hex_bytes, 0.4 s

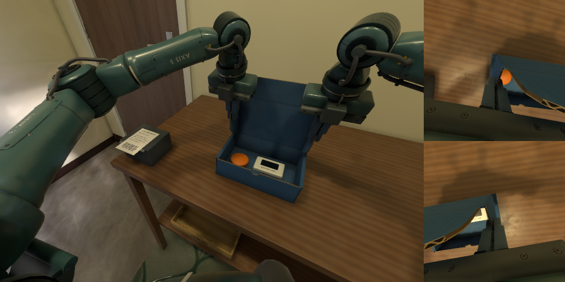R 250 249 332, 9 98 19, 91 0 -41, 2. L 60 250 431, 11 98 19, 86 0 -51, 2. Base. Head 18 39. Camera 419, 0 63 78, 100 0 0

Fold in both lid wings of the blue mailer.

6F27AF8797F9AA09B8FFF6F084088380AA9D649FEE800800800800800
